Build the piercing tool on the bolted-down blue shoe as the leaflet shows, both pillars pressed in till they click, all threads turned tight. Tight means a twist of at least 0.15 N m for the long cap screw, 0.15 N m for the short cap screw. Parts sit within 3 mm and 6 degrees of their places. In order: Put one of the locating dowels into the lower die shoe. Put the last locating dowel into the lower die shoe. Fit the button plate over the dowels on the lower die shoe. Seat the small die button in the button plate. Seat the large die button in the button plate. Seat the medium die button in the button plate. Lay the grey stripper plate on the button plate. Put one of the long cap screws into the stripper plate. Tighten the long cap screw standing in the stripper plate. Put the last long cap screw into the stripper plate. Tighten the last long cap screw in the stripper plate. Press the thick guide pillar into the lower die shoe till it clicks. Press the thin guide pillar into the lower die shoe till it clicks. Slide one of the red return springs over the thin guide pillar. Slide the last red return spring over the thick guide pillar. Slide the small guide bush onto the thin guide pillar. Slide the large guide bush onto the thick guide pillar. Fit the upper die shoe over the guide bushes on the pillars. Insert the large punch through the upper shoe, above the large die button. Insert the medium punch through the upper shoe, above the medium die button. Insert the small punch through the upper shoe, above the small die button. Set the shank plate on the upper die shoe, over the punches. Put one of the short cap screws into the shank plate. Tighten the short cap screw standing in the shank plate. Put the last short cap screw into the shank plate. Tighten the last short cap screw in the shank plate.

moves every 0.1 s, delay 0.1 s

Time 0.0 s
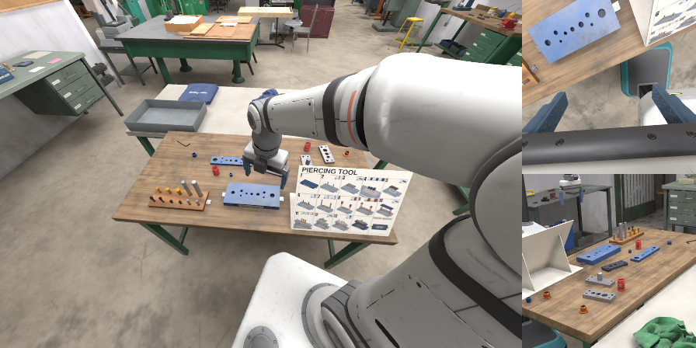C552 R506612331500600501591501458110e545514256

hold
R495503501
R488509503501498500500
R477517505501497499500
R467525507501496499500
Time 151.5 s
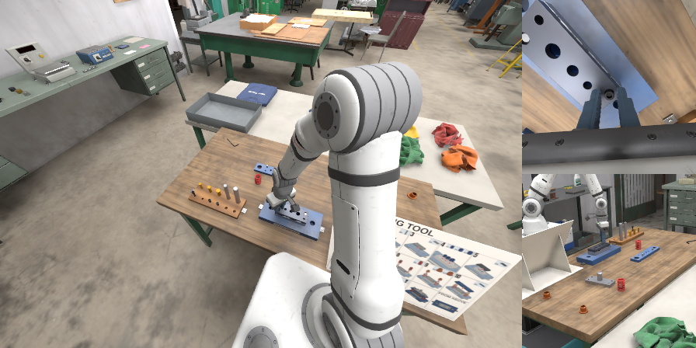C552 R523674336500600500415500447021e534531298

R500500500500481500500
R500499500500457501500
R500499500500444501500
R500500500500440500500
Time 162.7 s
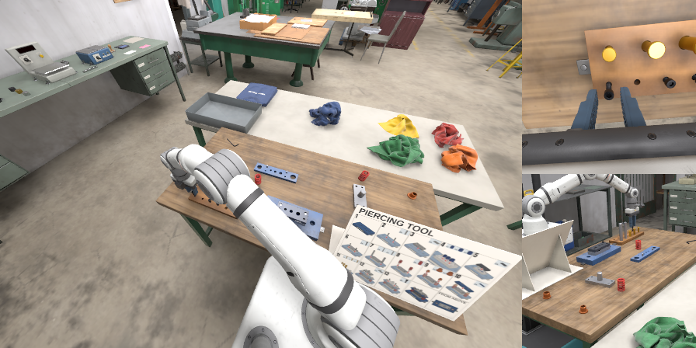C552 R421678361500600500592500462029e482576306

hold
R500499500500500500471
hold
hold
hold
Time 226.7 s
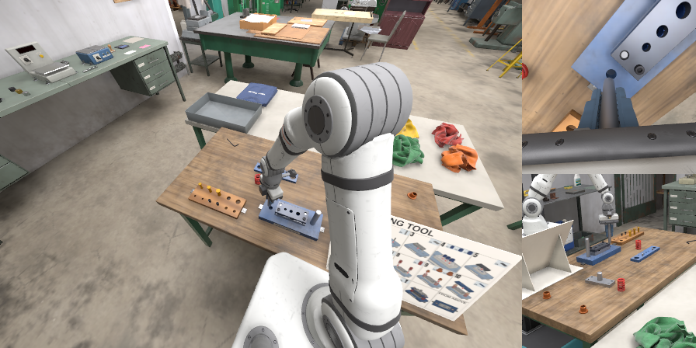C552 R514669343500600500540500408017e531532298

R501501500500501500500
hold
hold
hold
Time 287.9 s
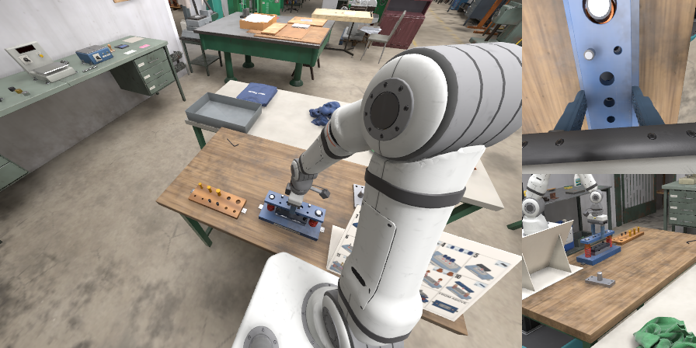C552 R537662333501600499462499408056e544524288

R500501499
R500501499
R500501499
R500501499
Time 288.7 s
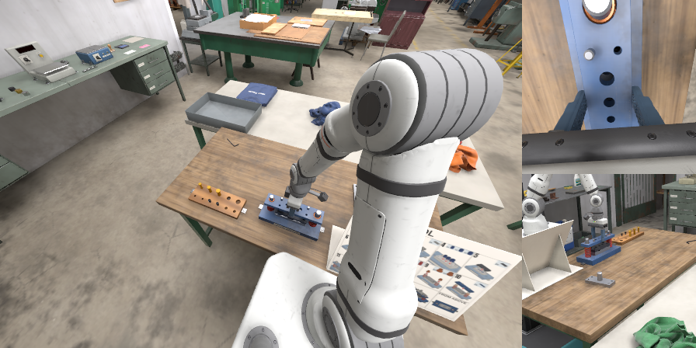C552 R537667333501600499462500408056e543526292

hold
hold
hold
R500499499499500500510
R500499499499500500509
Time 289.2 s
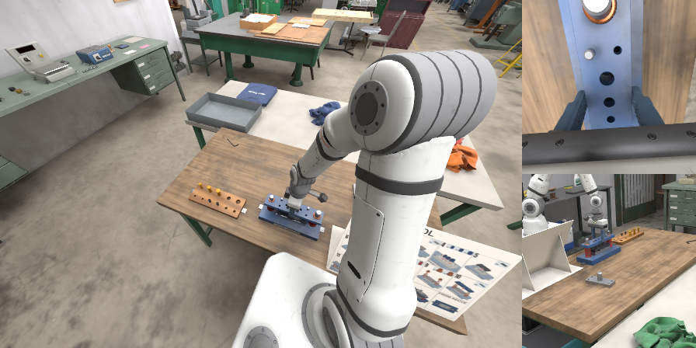C552 R537668334501600499462500408056e543526292

hold
hold
hold
hold
R500489500
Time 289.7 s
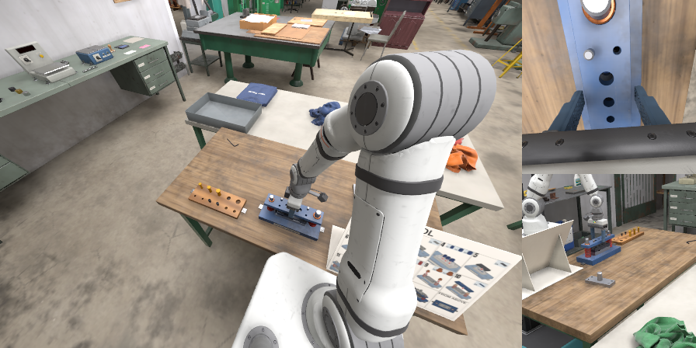C552 R537668333501600499462499408065e543526292

R499478500500499500500
R490469503500495500500
R478468507500489500500
R464480513500482500500
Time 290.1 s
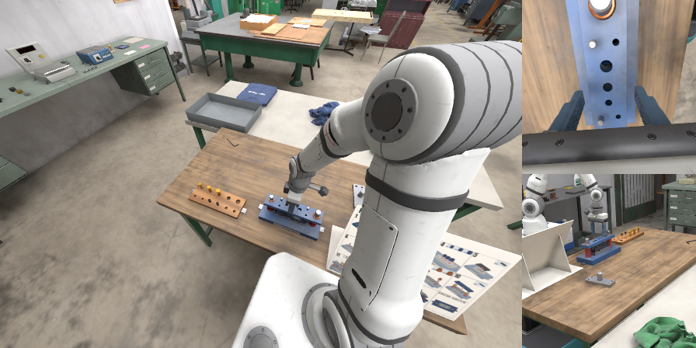C552 R533656335501600499469499405065e543522283

R453496516500476500473
R448507518500473500500
R447511518500472501500
R448511517500472501500
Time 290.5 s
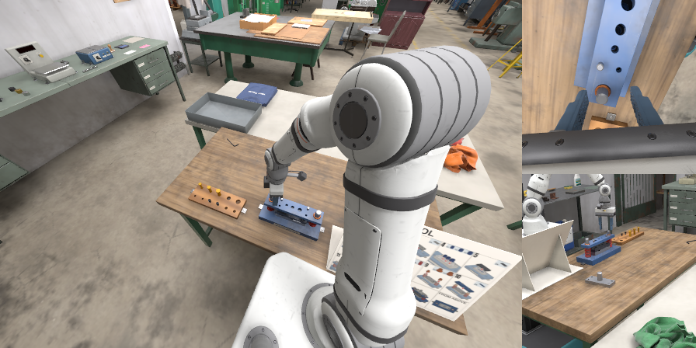C552 R512657342501600499507499400045e533526289

R448512517500473501500
R448512518500473501500
R448512517500473501500
R448512517500472501500
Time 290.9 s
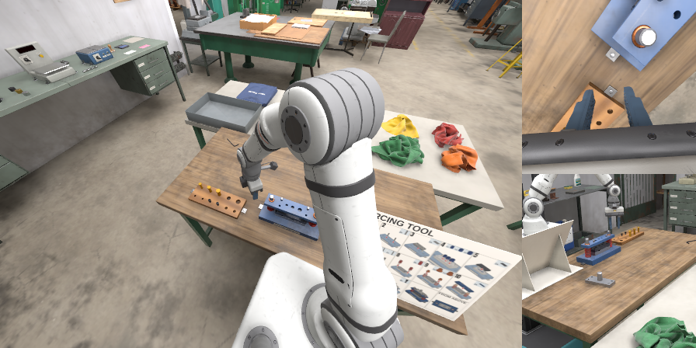C552 R489662349501600500546499411038e520534296

R448512517500472501500
R448512518500473501500
R449512518500473501500
R451512517500474501500
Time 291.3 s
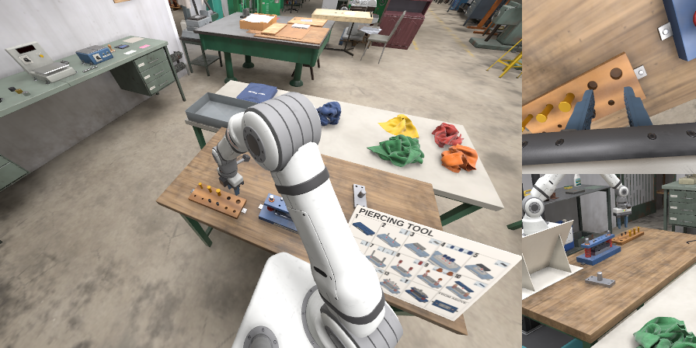C552 R467667357501600500578499437038e507546303

R454511515500476501500
R466508511500482501500
R479504507500489501500
R490501503500495501500
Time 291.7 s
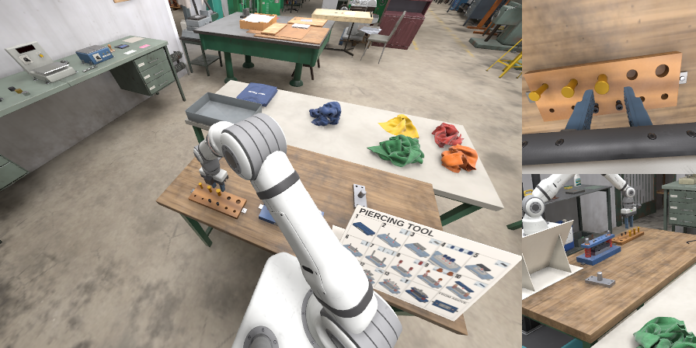C552 R452671362501600500592499461038e499555306

R497500501
hold
hold
hold
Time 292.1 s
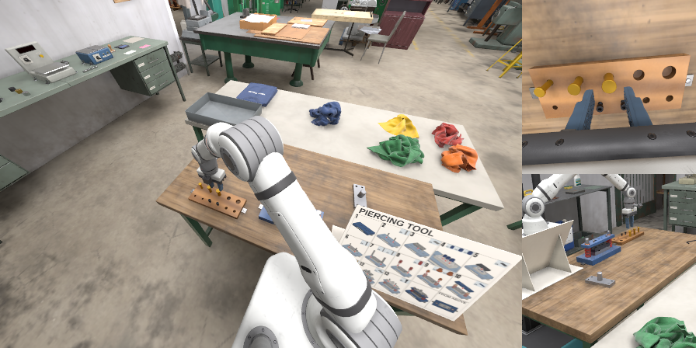C552 R451671362500600500592500462038e498556306

hold
R500507500
R501514500
R501516500
R500512500
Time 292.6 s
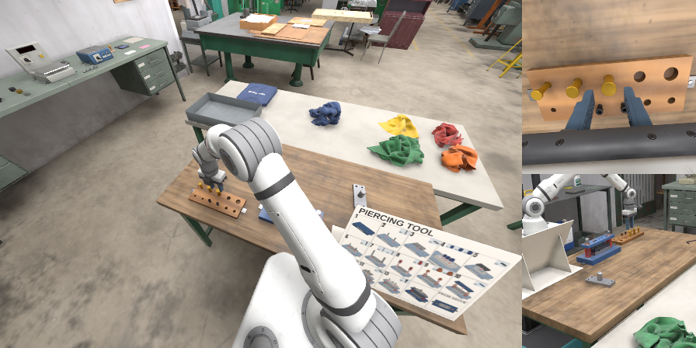C552 R451675362500600500592500462038e497558307

R500507500
hold
hold
R500499500500500500462
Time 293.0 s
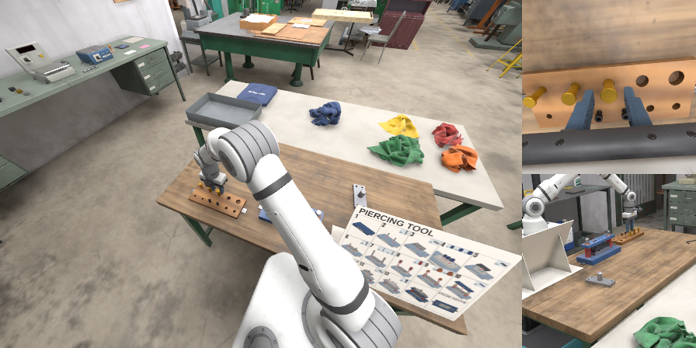C552 R451677362500600500592500462038e497559308

hold
hold
hold
hold
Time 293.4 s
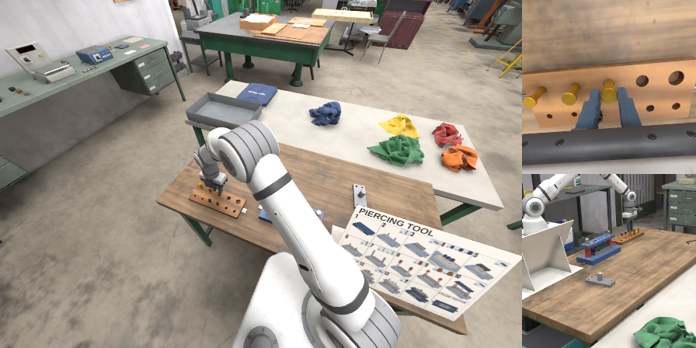C552 R451677362500600500592500462021e497559308

hold
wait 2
R500491500
R501481499
R503470498
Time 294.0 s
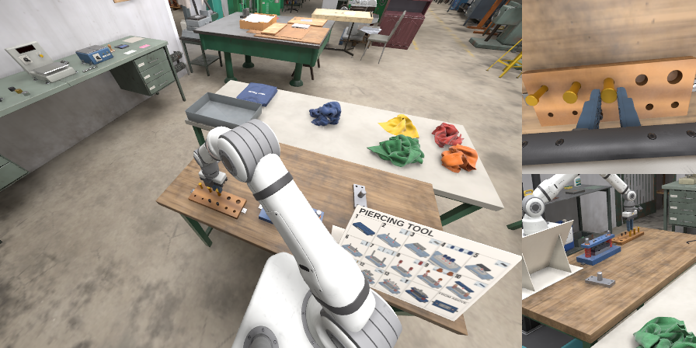C552 R451674362500600500592500462020e498557307

R507465495500501500500
R518465487500503500500
R529469479500503500500
R537476473500503500500
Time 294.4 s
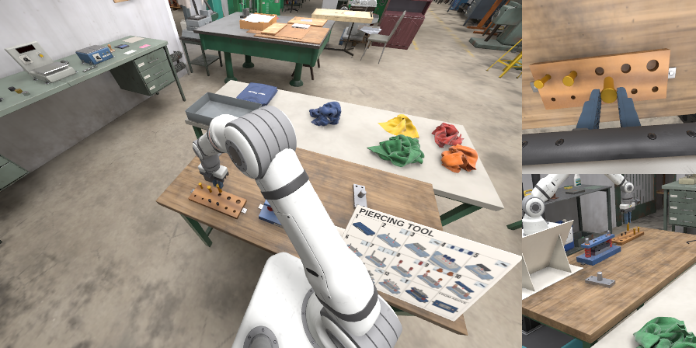C552 R458660357500600500591500459020e505545300

R540484471500504500500
R541489471500504499500
R543491471499504499500
R544492473499504500500
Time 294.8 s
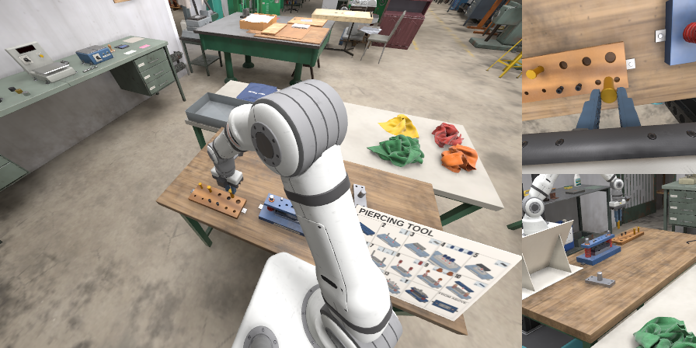C552 R476654345500600500589500454020e516532290

R546492476500504500500
R547492479500503499500
R548493482500503499500
R550493486499504500500
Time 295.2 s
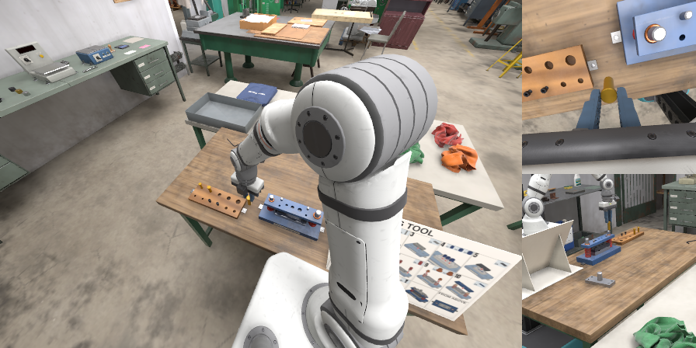C552 R496651335500600500586500449020e528524282

R551492489500504500500
R551492492500504499500
R551492495500503499500
R551493498500504499500
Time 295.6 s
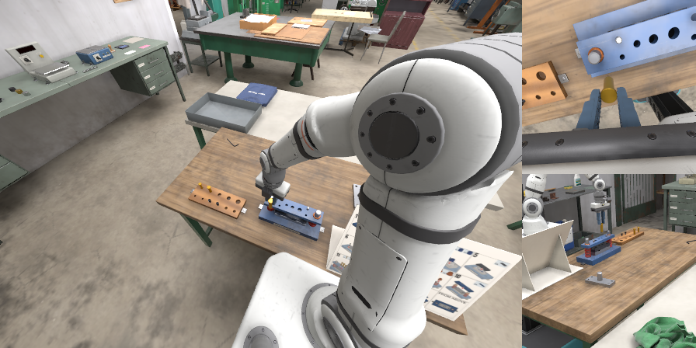C552 R518648332500600500583500444020e540519275

R552495499500504500500
R549498499500503500500
R544501500500503499500
R531506501
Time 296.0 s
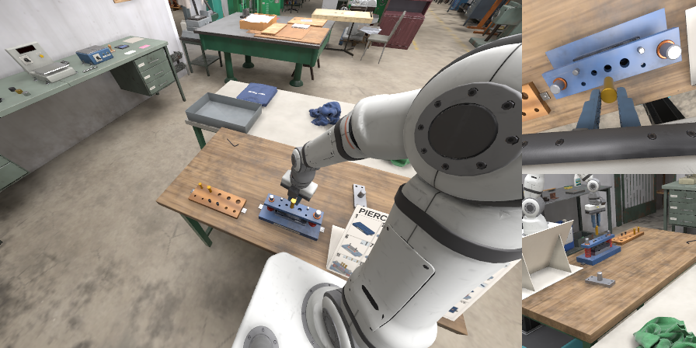C552 R539647331499600500580501440020e547517272

R517508501500501499500
R506506501
hold
R500500500
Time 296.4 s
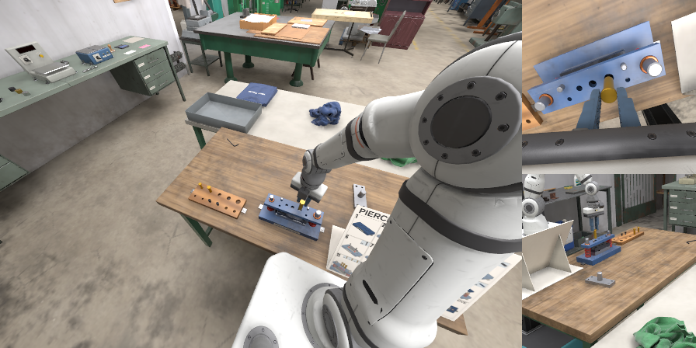C552 R543650331500600500580500439020e549518274

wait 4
R500500501
hold
hold
hold
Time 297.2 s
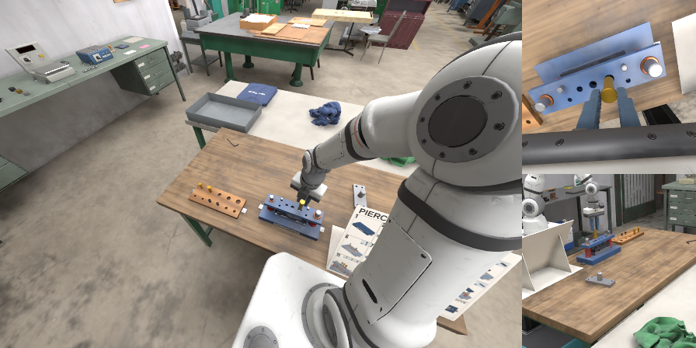C552 R543650331500600500580500439020e549518274

hold
R500502500
R500504500499500500500
R500505499
R500505499
R500506499
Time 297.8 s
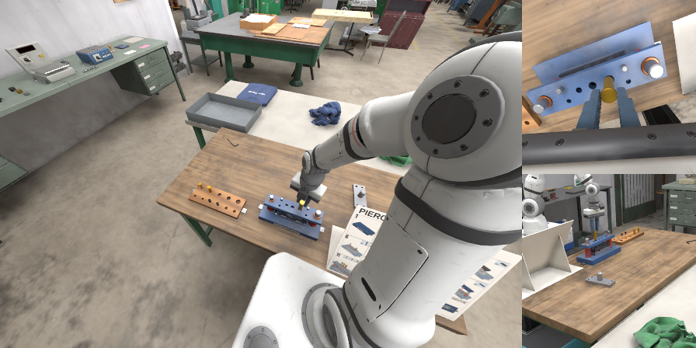C552 R543652331500600499580499439020e548519276

R500506500
R500505501
R500505500
R500505500
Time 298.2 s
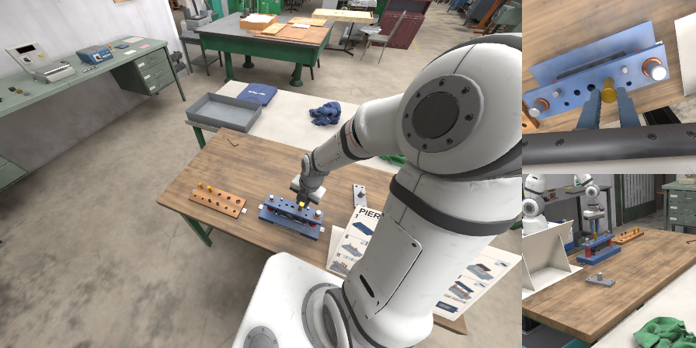C552 R543654331500600499580499439020e548520279

R500505500
R500505500
R500505500
R500505500
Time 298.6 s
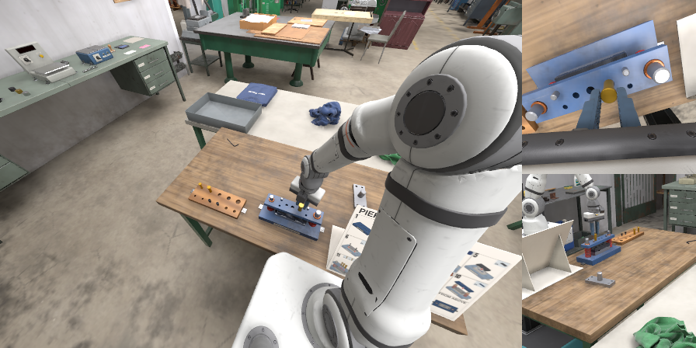C552 R543657331500600499580499439020e548521281

R500505500
R500505500
R500506500
R500506500
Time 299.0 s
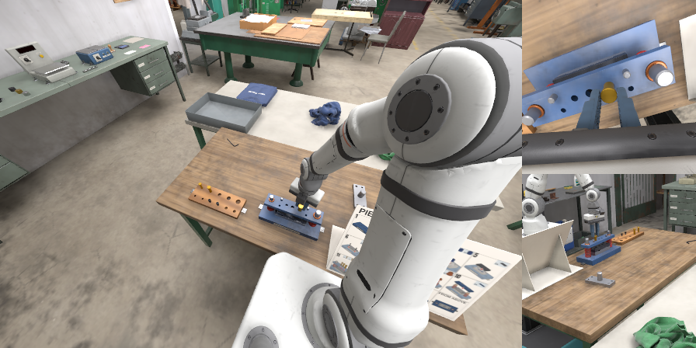C552 R543659331500600499580499439020e548522283

R500505500
R500505500
R500505500
R500505500
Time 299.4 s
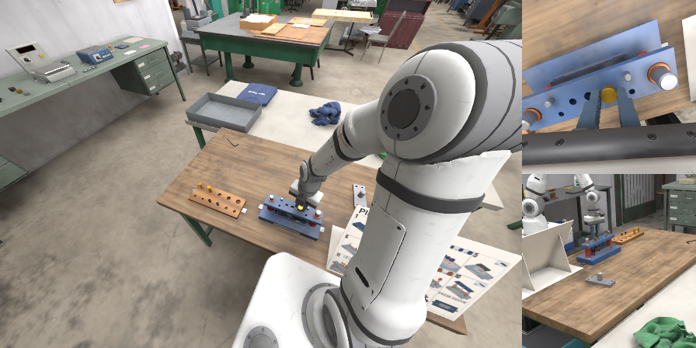C552 R543662331500600499580500439020e547523286

R500505500
R500505500
R500506500
hold
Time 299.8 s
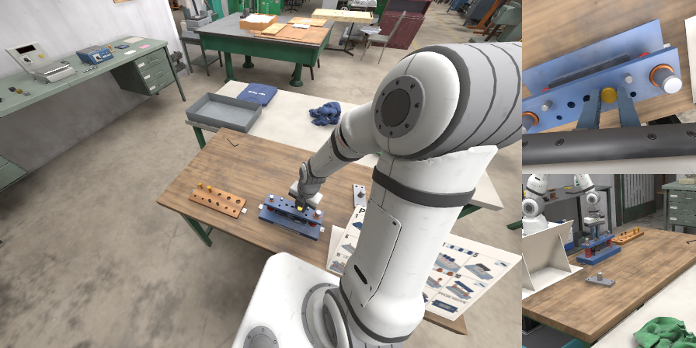C552 R543664331500600500580500439020e547524288

hold
R500499500499501500510
hold
R500500500500500500500
